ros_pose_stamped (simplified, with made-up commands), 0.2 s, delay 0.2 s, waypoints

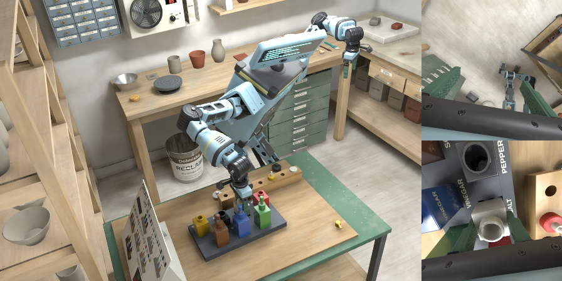R 301 -631 92, 0 -1 -100, -88 48 0, 51. L 368 364 278, 0 0 -100, 0 -100 0, 110. Base. Camera 966 -1540 1238, -54 62 -58, 80 60 -10
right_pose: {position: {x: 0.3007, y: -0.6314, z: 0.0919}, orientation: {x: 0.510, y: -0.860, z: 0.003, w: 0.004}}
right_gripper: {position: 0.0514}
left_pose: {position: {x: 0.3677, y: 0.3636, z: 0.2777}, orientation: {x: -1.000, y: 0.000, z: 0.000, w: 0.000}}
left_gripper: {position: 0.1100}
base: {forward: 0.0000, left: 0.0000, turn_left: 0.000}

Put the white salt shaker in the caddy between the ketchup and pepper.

right_pose: {position: {x: 0.3002, y: -0.6305, z: 0.0774}, orientation: {x: 0.518, y: -0.855, z: 0.006, w: 0.005}}
right_gripper: {position: 0.0418}
left_pose: {position: {x: 0.3677, y: 0.3637, z: 0.2777}, orientation: {x: -1.000, y: 0.000, z: 0.000, w: 0.000}}
